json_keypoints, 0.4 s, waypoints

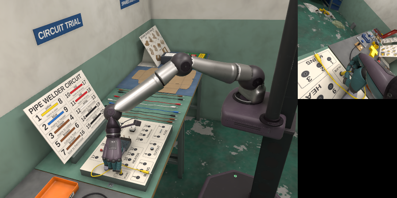R 446 552 852, 0 1 -100, -50 87 1, 0, tips 17 37 106, 19 53 108, 6 43 71, -10 40 64, -21 39 57. Base. Camera -59 1083 1591, 46 -73 -50, -86 -50 -7
{"arm": {"points": [446.2, 551.1, 971.6, 451.3, 543.7, 851.5, 441.3, 561.0, 851.6], "thumb": [17.5, 36.6, 105.9], "index": [18.9, 53.1, 107.9], "middle": [6.1, 43.5, 70.7], "ring": [-10.1, 40.0, 63.6], "little": [-21.0, 39.5, 57.1]}, "base": [0.0, 0.0, 0.000]}

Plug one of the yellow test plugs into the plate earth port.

{"arm": {"points": [442.7, 552.2, 961.3, 447.6, 544.1, 841.3, 437.5, 561.4, 841.4], "thumb": [19.4, 49.0, 99.4], "index": [22.2, 40.6, 100.4], "middle": [6.2, 43.6, 66.8], "ring": [-10.0, 40.0, 59.7], "little": [-21.0, 39.8, 54.5]}, "base": [0.0, -0.1, 0.000]}
